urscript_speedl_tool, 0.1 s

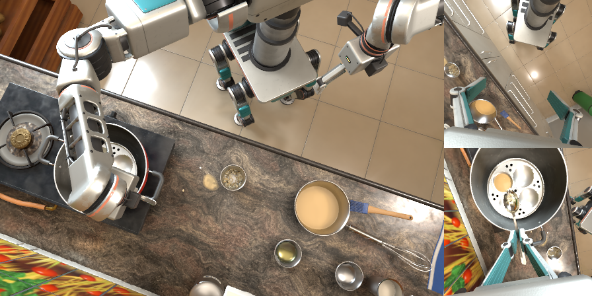R -245 803 40, -9 99 5, 39 -1 92, 8. L 314 778 341, 0 100 0, 90 0 43, 144. Camera 1068, -1 98 19, 100 1 0

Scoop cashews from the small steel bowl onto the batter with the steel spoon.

speedl(in_tool([0.122, -0.080, -0.006, -0.08, -0.63, 0.35]), a=5) # right
rq_move(244) # right
speedl(in_tool([0.000, 0.000, 0.000, 0.00, 0.00, 0.00]), a=5) # left
rq_move(0) # left
